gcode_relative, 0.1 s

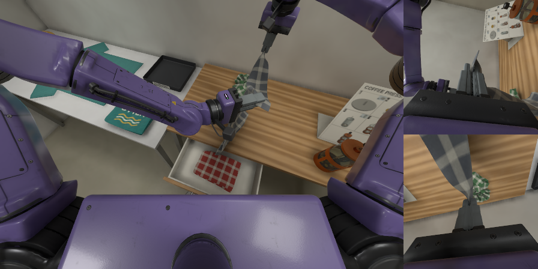R 640 -242 1228, 19 -8 -98, 44 90 1, 3. L 386 -163 1224, 30 -95 1, 1 0 -100, 6. Base. Head 0 62. Camera 114 0 1521, 47 0 -88, 0 -100 0

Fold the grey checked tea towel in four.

T1 G91 G1 X-4.2 Y-11.5 Z-0.3 A0.1 B-0.2 C0.0 S4.5
T2 G91 G1 X-3.3 Y-11.9 Z-0.4 A0.0 B0.0 C0.0 S0.0
